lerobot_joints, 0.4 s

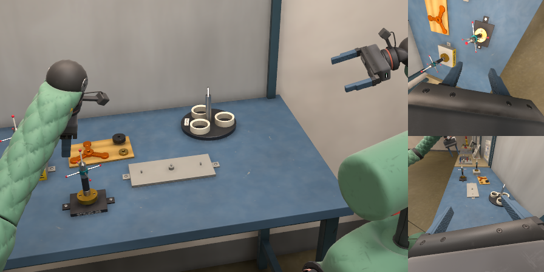R joints 50 38 -4 112 -74 83 -35, 710 -253 1142, 22 93 -28, 95 -15 26, 110. L joints 104 76 -74 110 -92 106 -64, 670 535 1110, 30 12 -95, -95 14 -29, 60. Torso joints 479. Camera -530 569 1863, 80 -26 -54, -32 -95 -1
{"right_j1.pos": 49.7, "right_j2.pos": 37.9, "right_j3.pos": -4.5, "right_j4.pos": 112.0, "right_j5.pos": -74.0, "right_j6.pos": 83.1, "right_j7.pos": -35.3, "right_grip.pos": 100, "left_j1.pos": 104.5, "left_j2.pos": 75.8, "left_j3.pos": -74.0, "left_j4.pos": 110.4, "left_j5.pos": -92.2, "left_j6.pos": 105.7, "left_j7.pos": -64.4, "left_grip.pos": 55, "t1.pos": 478.7}

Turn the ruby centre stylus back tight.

{"right_j1.pos": 49.7, "right_j2.pos": 37.9, "right_j3.pos": -4.5, "right_j4.pos": 112.0, "right_j5.pos": -74.0, "right_j6.pos": 83.1, "right_j7.pos": -35.3, "right_grip.pos": 100, "left_j1.pos": 104.4, "left_j2.pos": 76.1, "left_j3.pos": -73.9, "left_j4.pos": 110.7, "left_j5.pos": -92.3, "left_j6.pos": 105.8, "left_j7.pos": -64.4, "left_grip.pos": 55, "t1.pos": 478.7}
